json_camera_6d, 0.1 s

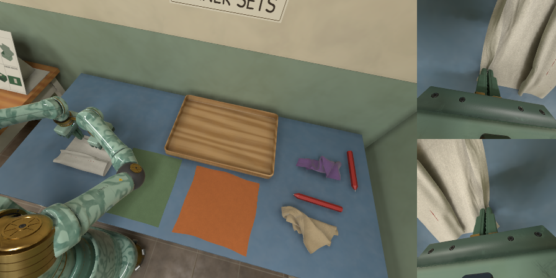R -457 34 967, -5 53 85, 31 -80 52, 2. L -606 -13 988, -4 52 85, -30 81 -51, 2. Base. Camera 874, 5 -53 -85
{"right": {"position": [-0.457, 0.034, 0.967], "rotation": [-0.950, -0.287, 0.122, 0.308, -0.799, 0.517], "gripper": 0.002}, "left": {"position": [-0.606, -0.013, 0.988], "rotation": [0.952, 0.281, -0.123, -0.304, 0.807, -0.506], "gripper": 0.002}, "base": [0.000, 0.000, 0.000]}

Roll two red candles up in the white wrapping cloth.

{"right": {"position": [-0.457, 0.037, 0.970], "rotation": [-0.950, -0.287, 0.124, 0.308, -0.796, 0.520], "gripper": 0.000}, "left": {"position": [-0.607, -0.012, 0.989], "rotation": [0.952, 0.280, -0.123, -0.302, 0.805, -0.510], "gripper": 0.000}, "base": [0.000, 0.000, 0.000]}
